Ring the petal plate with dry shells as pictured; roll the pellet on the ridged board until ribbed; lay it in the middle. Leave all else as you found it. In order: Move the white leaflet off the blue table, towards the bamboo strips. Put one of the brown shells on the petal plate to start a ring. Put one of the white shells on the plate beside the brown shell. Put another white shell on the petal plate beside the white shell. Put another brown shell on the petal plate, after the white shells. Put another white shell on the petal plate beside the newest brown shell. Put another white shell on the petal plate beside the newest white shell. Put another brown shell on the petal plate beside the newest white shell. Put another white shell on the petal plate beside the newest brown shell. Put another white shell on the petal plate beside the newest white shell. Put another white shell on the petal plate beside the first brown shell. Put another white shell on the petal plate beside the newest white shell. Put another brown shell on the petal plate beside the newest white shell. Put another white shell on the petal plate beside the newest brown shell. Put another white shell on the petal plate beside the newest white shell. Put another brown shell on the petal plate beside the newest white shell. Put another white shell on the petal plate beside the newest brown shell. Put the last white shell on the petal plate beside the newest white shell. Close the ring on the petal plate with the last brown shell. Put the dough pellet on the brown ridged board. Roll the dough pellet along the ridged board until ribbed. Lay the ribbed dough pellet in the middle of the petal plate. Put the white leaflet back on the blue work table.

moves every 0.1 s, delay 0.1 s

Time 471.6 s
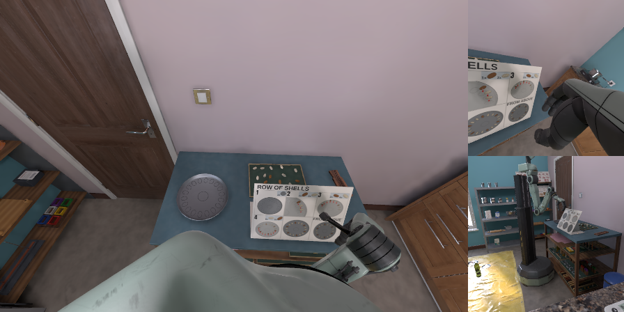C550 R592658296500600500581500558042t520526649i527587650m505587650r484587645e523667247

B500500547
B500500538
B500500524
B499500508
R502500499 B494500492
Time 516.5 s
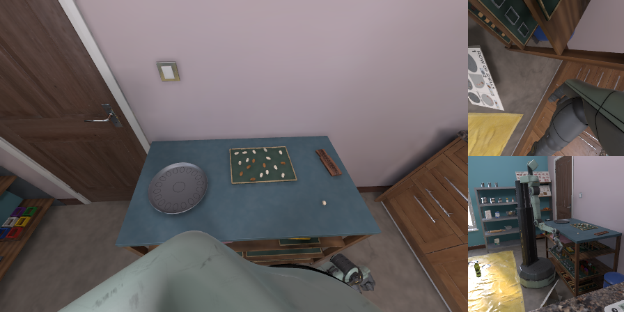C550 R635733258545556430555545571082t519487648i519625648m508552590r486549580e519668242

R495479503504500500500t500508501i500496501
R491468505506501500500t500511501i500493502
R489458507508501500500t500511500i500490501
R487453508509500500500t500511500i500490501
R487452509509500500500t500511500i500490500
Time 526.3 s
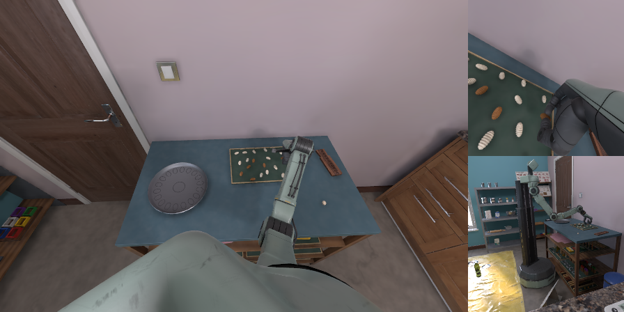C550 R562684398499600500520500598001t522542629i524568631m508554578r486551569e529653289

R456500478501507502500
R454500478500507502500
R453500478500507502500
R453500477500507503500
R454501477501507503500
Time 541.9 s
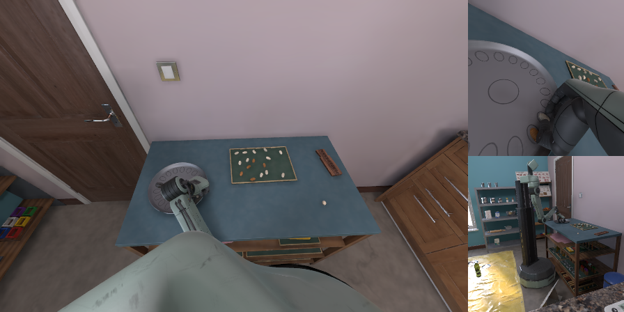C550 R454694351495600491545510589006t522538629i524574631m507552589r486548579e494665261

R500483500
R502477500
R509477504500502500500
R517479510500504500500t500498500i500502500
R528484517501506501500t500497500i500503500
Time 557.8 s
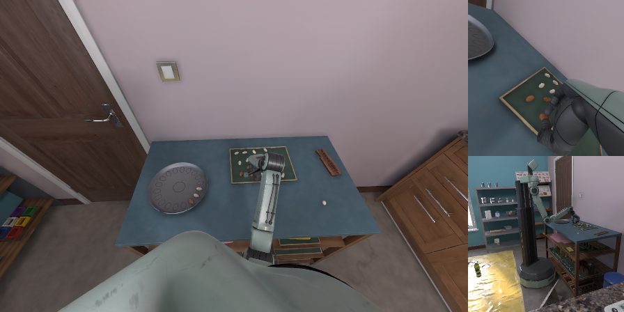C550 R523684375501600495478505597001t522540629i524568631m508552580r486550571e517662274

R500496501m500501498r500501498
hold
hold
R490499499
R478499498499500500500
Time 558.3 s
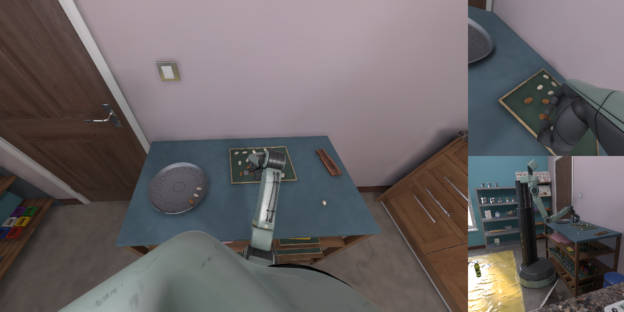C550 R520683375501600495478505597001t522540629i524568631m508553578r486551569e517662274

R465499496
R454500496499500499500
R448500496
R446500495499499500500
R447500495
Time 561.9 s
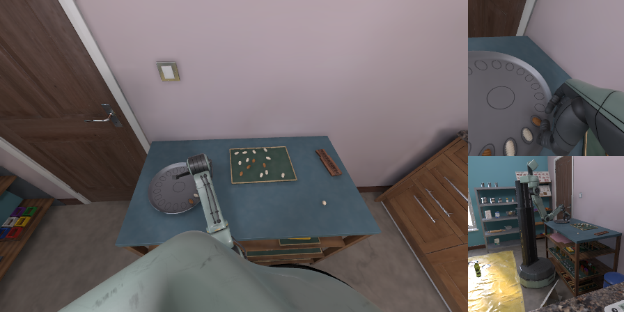C550 R459684371502600491480509598006t522538629i524574631m508552590r486548579e496661275

R541488517501511500500
R546494520501513500500i500502500
R548498520501513500500
R548500520502513500500
R548500520502513499500
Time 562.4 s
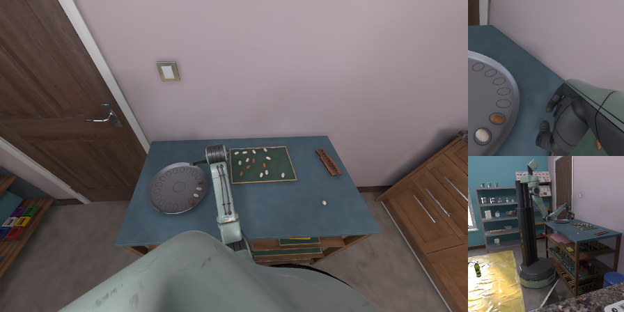C550 R483680381499600492502508600010t522536629i523578631m508552590r486548579e502659280

R548500520502513499500
R548500520502513499500
R548500520502513499500
R548499520502513499500
R548500520502514499500
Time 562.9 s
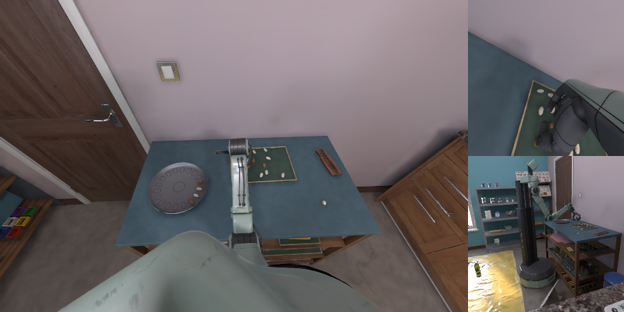C550 R510680392498600495527505596010t522535629i523578631m508552590r486548579e509656287

R548500520502514498500
R547500520502513498500
R546499520502513499500
R544499520502512499500
R540500517502511498500
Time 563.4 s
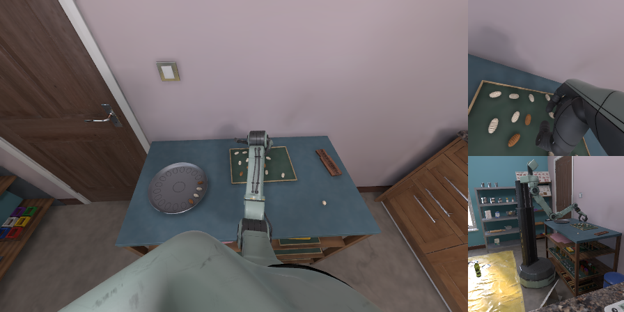C550 R536680404498600498551503586010t522535629i523578631m508552590r486548580e517650297

R531500513502508498500
R519500508501505499500
R509499504501503499500
hold
R499500500
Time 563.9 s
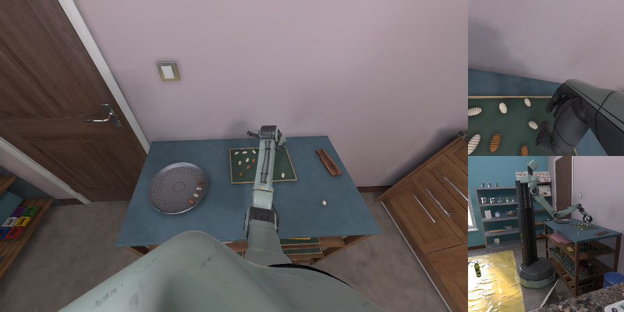C550 R548680409500600500560500580010t522535629i523578631m508552590r486548580e520647301

hold
R500503500
R500515500
R500528500
R500532500
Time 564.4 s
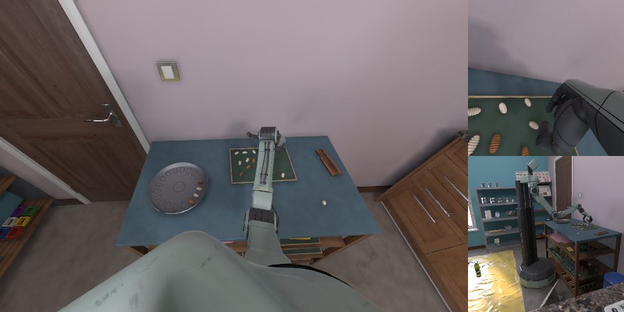C550 R548685409500600500560500580010t522535629i523578631m508552590r486548580e520648300

R500529500500499500500
R500520499
R500510499
R500504499
hold
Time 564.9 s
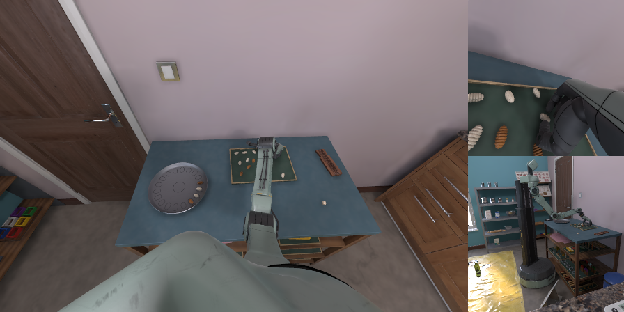C550 R548695409500600500559500581010t522536629i523578631m508552590r486548580e520649298

hold
Rt500503500i500496499
Rt500505500i500495500
R499503499i500495500
Ri501495500
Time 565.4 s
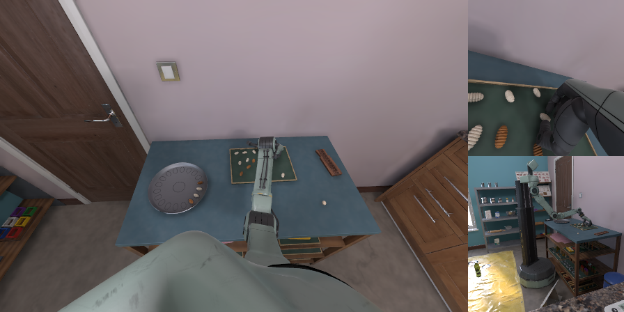C550 R548696409500600499559501580003t522540628i524574630m508552590r486548580e520649298

Ri500495500
Ri500495500
Rt500499500i500500501
Rt501500499i500499499m500500499r500500499
Rt501502498i500498498m500500496r500500497
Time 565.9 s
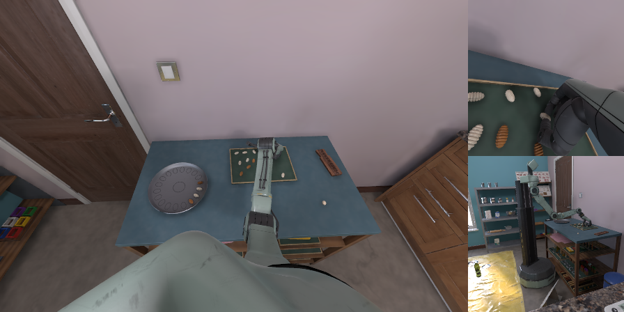C550 R548696409500600500559500580001t522540629i524569630m508552590r486548579e520649298

R500501500r500500496
R500498500t500504499i500497499m500500496
R500493500t500503500m500500496r500500497
R500486500m500500496r500500497
R500479500m500500496r500500497
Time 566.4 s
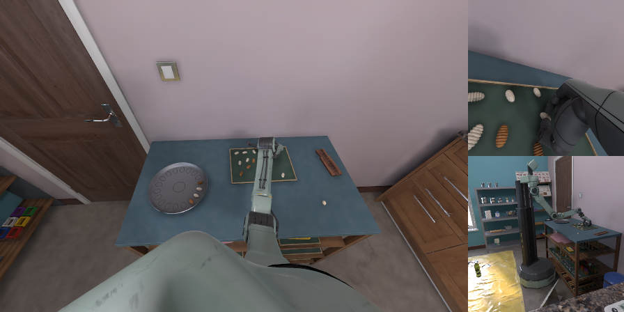C550 R548694409500600500559500580000t522541628i524569630m508552584r486548575e520649298

R500476500t500501500i500498500r500501497
R500478500m500501499r500502499
R500484500
Rt500502499i500497499m500500501
R500499500
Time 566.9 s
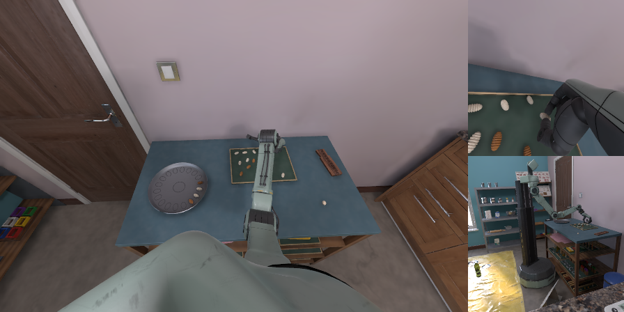C550 R548684409500600500559500580001t522541629i524569631m508553581r486550572e520647300

hold
hold
R491499497500497500500
R480498494500493500500
R468499490499488501500
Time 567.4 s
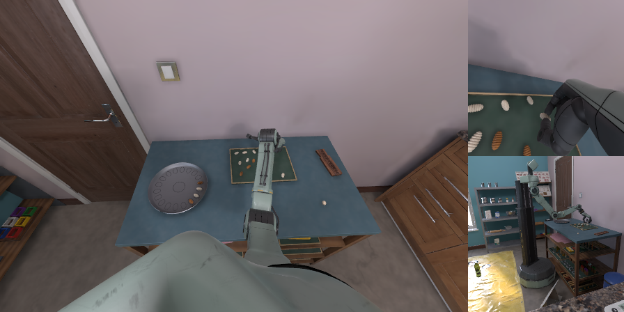C550 R544683408500600500555500583000t522541628i524569631m508552581r486550572e518649298

R458499487498485501500
R452500485498483501500
R450500485499482501500
R450500484499482501500t500503499
R450500484498482501500i501497498
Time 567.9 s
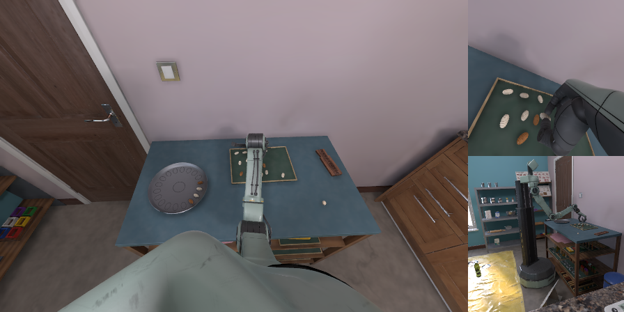C550 R521683400500600498529502596000t522541628i524569631m508552581r486550572e512655290

R450500484497481501500i501496498m500501499r500500499
R450500485498481501500t501504499m500501498r500500498
R449501485498482501500m500501497
R449501484498482501500r500501498
R449500485498481501500
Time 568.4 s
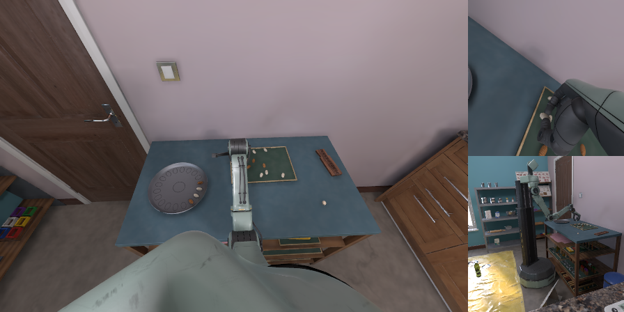C550 R493683391501600495494505600000t522542629i525569631m508553579r487550570e505657285

R450500485498481500500
R450500484498482500500
R450501484498482501500
R452504486498483501500
R457508487498485500500
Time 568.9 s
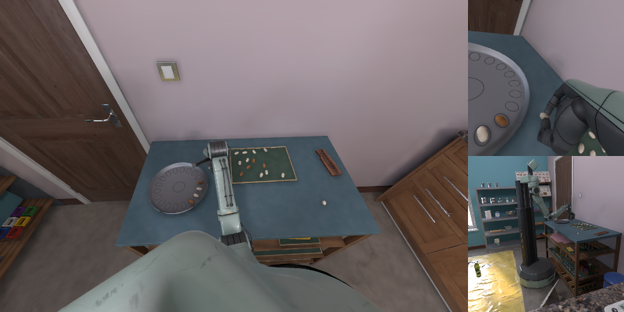C550 R465684383504600492460509591000t522542629i525569631m508553578r486551569e498657284

R468511490499489500500
R479514494499492501500
R490517497
R498519499t500503499
R501516500
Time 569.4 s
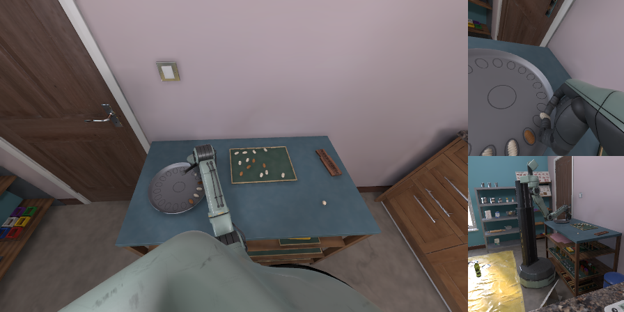C550 R452691379506599491446511584000t522542629i525569631m508553578r486551569e495657283

R501511500t500501500i500498499m500500501r500500501
Ri500499500m500500501r500500501
Rt501500500i500501500m500500499r500500499
Rt500499500m500500499r500500499
Ri500501500
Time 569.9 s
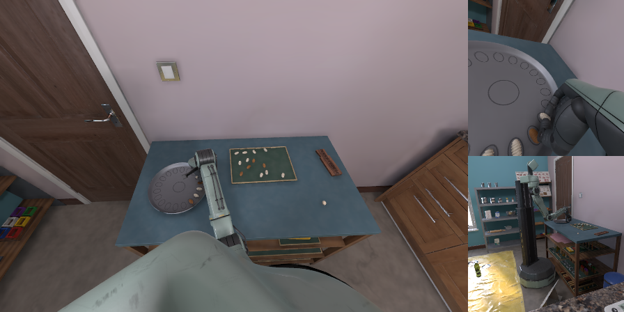C550 R453695379505599491446510584001t522541629i524570631m508553578r486551569e495658282

R500500500t500498500i500501500
Rt500497500i500503500
Ri499505500m500499504r500499503
Rt500499500m500499507r500499506
Rm500500507r500499506
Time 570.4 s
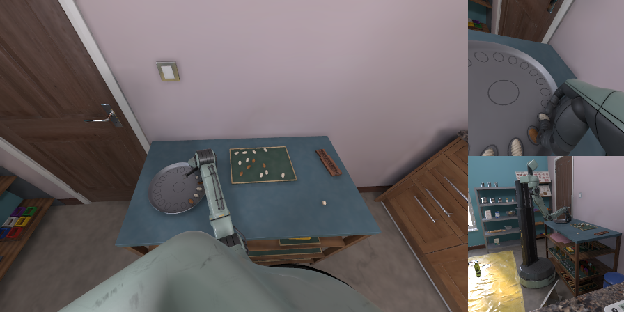C550 R453695379505599491446510584006t522538629i524574631m508553580r487550571e495658282

Rm500500507r500499506
Rr500499505
Ri500499499r500499504
Rm500500502
hold
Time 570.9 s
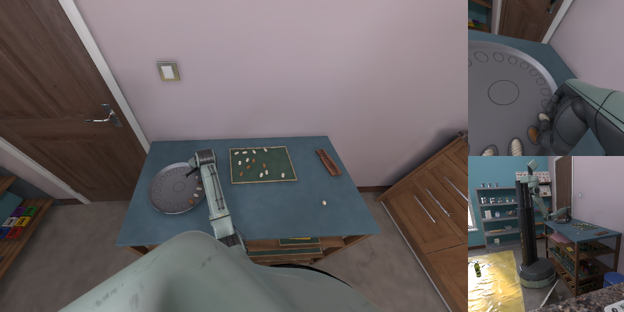C550 R453695379505599491446510584006t522538629i524574631m508552589r487549579e495658282

R500499500
R500495500
R500490500
R500483499
R502477500500499499500
R508476504500497499500
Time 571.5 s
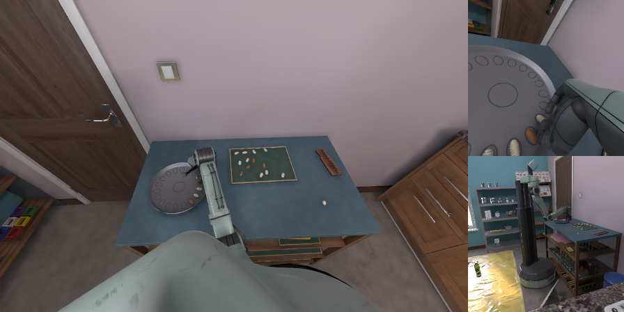C550 R453688379506599492446510583006t522538629i524574630m508552590r487549580e495657284

R516479508500495499500t500498500i500502500
R528484513500492499500t500495500i499505500
R537489516501489499500
R542494519501488499500
R543498519501487499500
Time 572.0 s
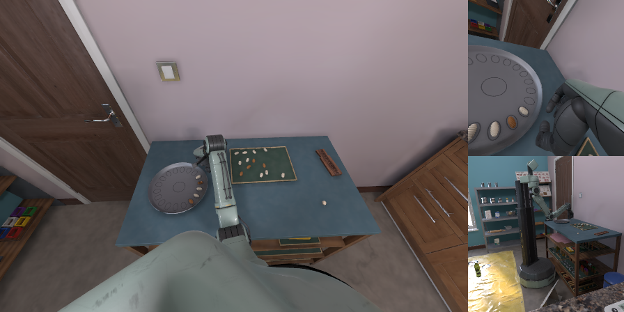C550 R467680385508599494434510575012t522534629i523579631m508552590r487549580e501653292

R543499519501487499500
R543500520501488498500
R543500520502488498500
R544499519502487499500
R544499519502487499500
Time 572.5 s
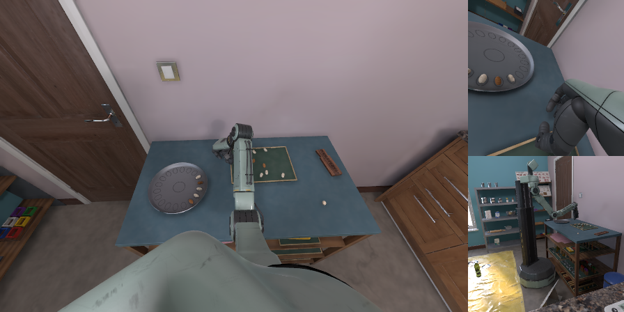C550 R493680397512599500417510554013t522534629i523579631m508552590r487549580e512645303

R543499519502487499500
R540500518502488499500
R536499516502490499500
R527499512501492499500
R518499507501495499500
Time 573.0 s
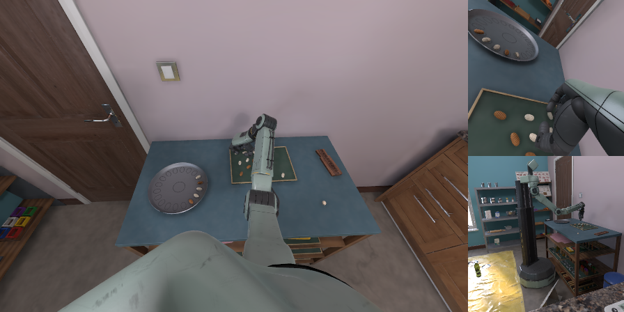C550 R513680406512599505408510537013t522533629i523579631m508552590r487549580e523633314

R509500503
hold
hold
hold
R500514500497500501500
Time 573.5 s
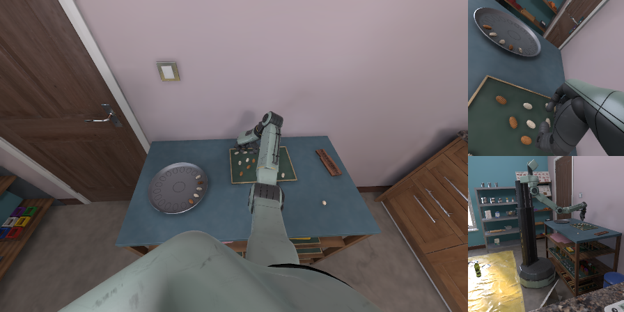C550 R516680408513599506407510534013t522533629i523579631m508552590r487549580e524632315

R501528500494500502500
R502532500494501502500
R501527500495501502500
R500519499
R500509500
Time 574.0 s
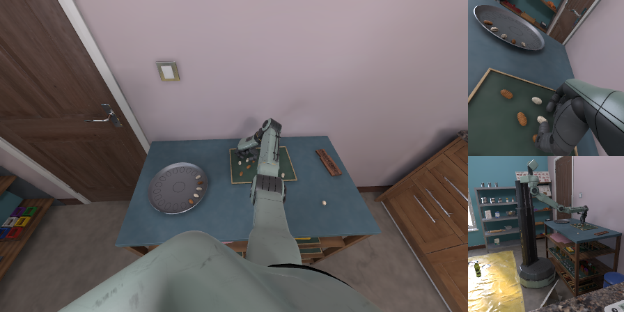C550 R516695407509599496406510534013t522533629i523579631m508552590r487549580e525626320

R500504500
hold
hold
Rt500502500i500498500
Rt500505500i501495500
hold
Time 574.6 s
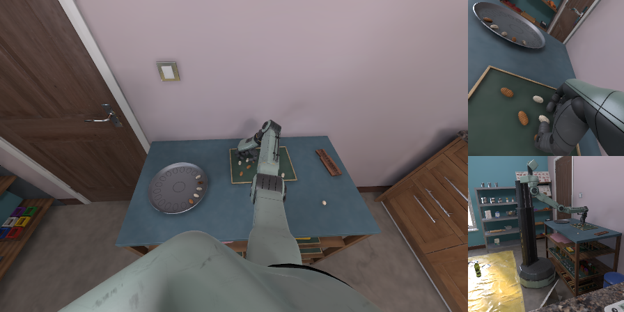C550 R516695408510599497407510534010t523535629i523577630m508552590r487549580e525626320

Ri501495500
Ri500496500
Ri500496501
Rt499502500i500496501
Rt500503500i501496501
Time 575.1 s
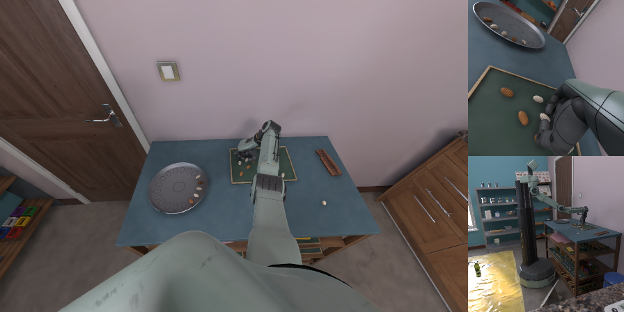C550 R516695408510599497407510534003t522539629i524571631m508552590r487549580e525626320

Rt500504500
Rt500504500i500498500
Rt500501499i500499499
Rt500502498i500496498m500500497r500500498
R500501500m500499496r500500496
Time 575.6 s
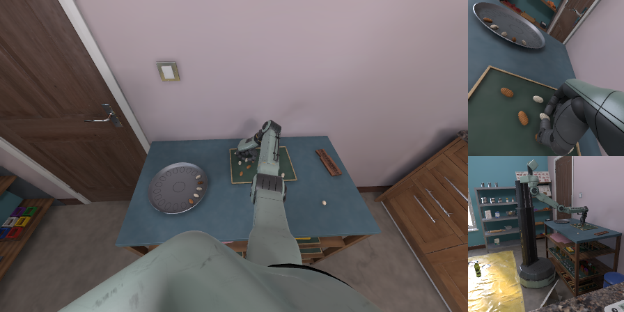C550 R516695408509600497407510534001t522541629i524569631m508552590r487549580e525626320

R500496500t501504498i501495498
R500490500m500500496r500500496
R500483500t500503499i500497499m500500496r500500497
R500478500r500501497
R500477499m500501498
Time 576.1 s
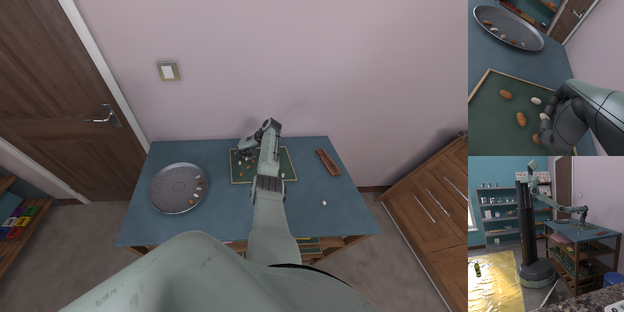C550 R516690408510599497407510534000t522541628i524568631m508552583r487549574e525627319

R500480499t500502499
R500489500
hold
R500500500
hold
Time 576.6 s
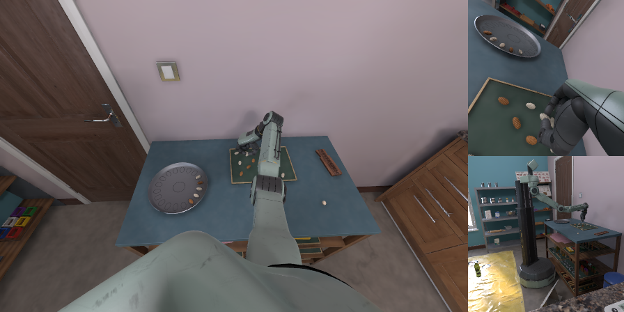C550 R516683407510599497407510534001t522540628i524568631m508553582r487550572e525627319

R499499499
R491499497500501500500
R481500494500502500500
R469500491500504500500
R459499488500505500500
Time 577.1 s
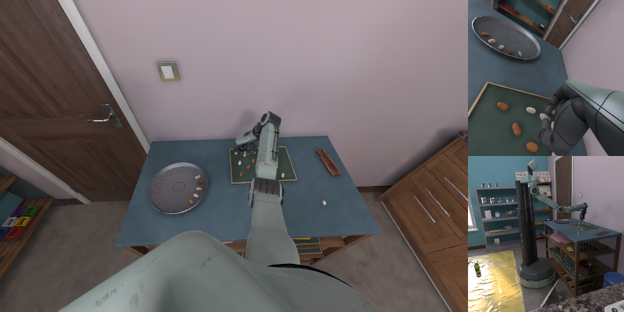C550 R511683406510599497407510536001t522540628i524568631m508553582r487550572e521632316

R454500486499505500500
R453501485499506500500i501497498
R452500485500506500500
R452500485500506501500t501504499i501495497m500500499r500500499
R452500485500506501500m500500498r500501498
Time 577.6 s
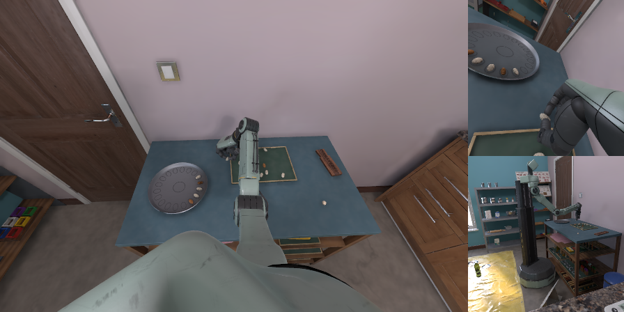C550 R485683398509599495412511546001t522540628i525568631m508553582r487550572e508643306

R452500485500505500500m500500497
R452500485500505500500r500501498
R452502486500506501500
R455505486500506501500
R460508487500505500500
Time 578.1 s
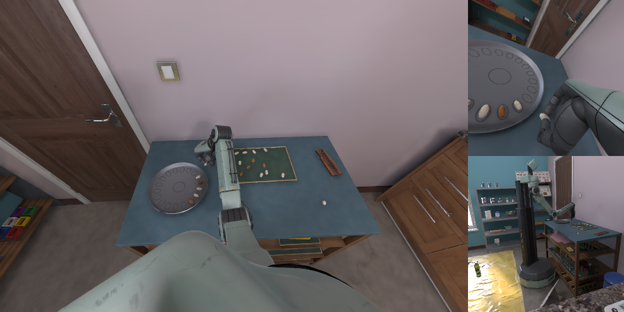C550 R456684389508599494418510557001t522540629i524568631m508553579r487551570e496648298

R470511490500503500500
R480514494500502500500
R491518497
R498519499
R500516500
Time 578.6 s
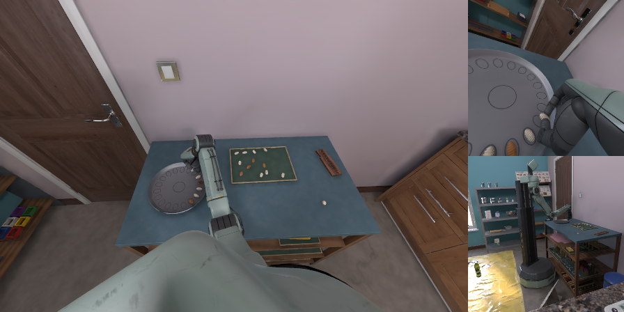C550 R446691385509599493421511560001t522540629i524568631m508553579r487551570e492650295

R500510500t500503499i501496498
R500505500t500501500i500499500
Rt500499500i500501500
hold
Rt500498500i500501500
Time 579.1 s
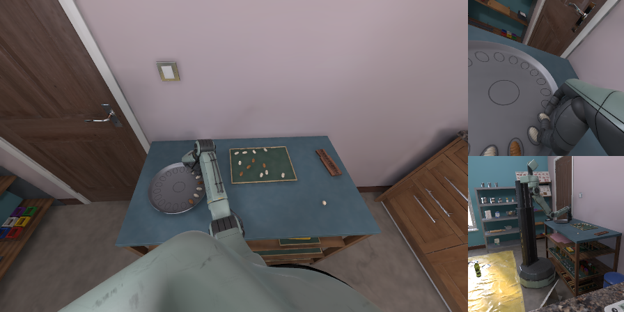C550 R446695386509599493421511560001t522540629i524568631m508553579r487551570e493650294

Rt500498500i499504500m500500502r500499502
Rt500497500i499506500m500499506r500498505
Rt500499500m500500507r500498507
Rm499500507r500499506
Rt500501500m499500505r500500505
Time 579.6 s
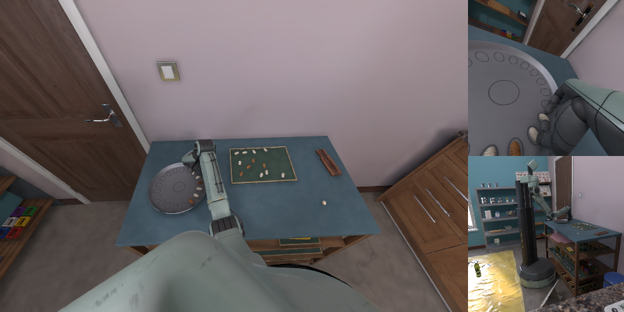C550 R446695386508599494421511560007t522537629i524574631m508552585r487549575e493650294

Rm500500503r500500503
Rm500500502
hold
hold
R501495500
R501489500
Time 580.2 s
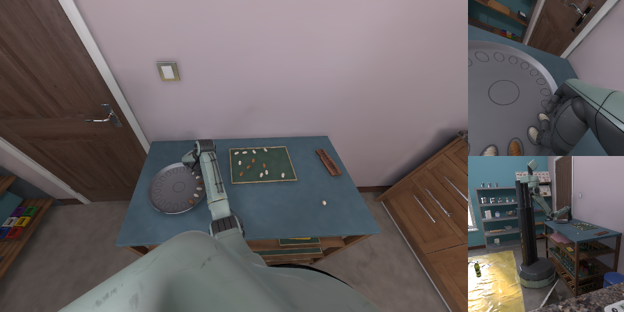C550 R446695385508599493421511560006t522538629i524575631m508552589r487549579e493650294

R500482500
R501477500
R508476502501499500500
R518480504501497500500t500498500i500501499
R531484507502494500500t500497500i500503499
